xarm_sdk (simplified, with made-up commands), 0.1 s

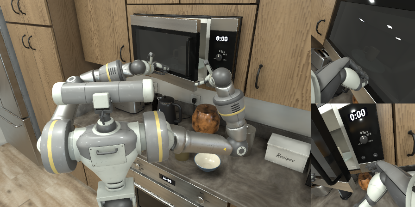R 277 -440 549, 71 46 -54, 54 -84 0, 81, tips 13 -22 96, 17 101 99, 3 102 98, -11 102 95, -24 99 77. L 473 -307 561, 6 -94 -35, -100 -7 0, 0, tips 12 -36 103, 18 -42 106, 4 -41 105, -11 -43 102, -23 -44 92. Camera -664 -98 930, 89 -11 -45, -14 -99 -4
right.set_servo_cartesian([276.6, -440.4, 548.9, -179.9, -57.3, 32.8])
right.set_gripper_position(850)
right.move_thumb(12.8, -22.5, 96.3)
right.move_index(17.2, 100.8, 98.6)
right.move_middle(3.1, 102.0, 97.7)
right.move_ring(-10.9, 101.7, 94.9)
right.move_little(-23.8, 98.8, 77.1)
left.set_servo_cartesian([473.5, -307.2, 560.5, 179.5, -69.6, -85.7])
left.set_gripper_position(0)
left.move_thumb(11.9, -35.7, 103.1)
left.move_index(18.1, -42.4, 105.6)
left.move_middle(3.7, -40.9, 105.1)
left.move_ring(-10.5, -42.5, 102.4)
left.move_little(-23.3, -43.5, 92.1)

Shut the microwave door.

right.set_servo_cartesian([276.1, -440.4, 549.1, -179.9, -57.3, 32.8])
right.move_thumb(12.2, -22.8, 96.0)
right.move_index(17.7, 103.9, 96.1)
right.move_middle(3.2, 101.4, 97.4)
right.move_little(-23.5, 99.0, 77.2)
left.set_servo_cartesian([493.4, -338.9, 560.8, 180.2, -70.7, -83.0])
left.move_thumb(12.4, -37.2, 102.7)
left.move_index(17.8, -40.4, 105.2)
left.move_middle(3.8, -40.2, 104.8)
left.move_little(-23.4, -43.5, 92.1)
